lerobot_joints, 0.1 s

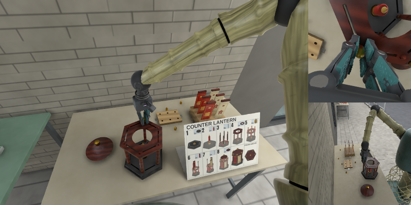R joints 129 16 47 115 -61 -52 53, 621 24 236, 0 1 -100, -35 94 1, 13. Torso joints 682. Base. Head -3 40. Camera 135 -5 760, 76 -4 -65, -5 -100 0
{"j1.pos": 128.8, "j2.pos": 16.4, "j3.pos": 47.3, "j4.pos": 114.6, "j5.pos": -61.2, "j6.pos": -51.8, "j7.pos": 53.4, "grip.pos": 12, "t1.pos": 681.9, "forward.pos": 0.0, "left.pos": 0.0, "turn_left.pos": 0.0, "pan.pos": -3.0, "tilt.pos": 40.3}

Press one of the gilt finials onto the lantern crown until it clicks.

{"j1.pos": 128.7, "j2.pos": 16.3, "j3.pos": 47.2, "j4.pos": 114.6, "j5.pos": -61.2, "j6.pos": -51.7, "j7.pos": 53.4, "grip.pos": 0, "t1.pos": 682.0, "forward.pos": 0.2, "left.pos": 0.0, "turn_left.pos": 0.0, "pan.pos": -3.0, "tilt.pos": 40.3}
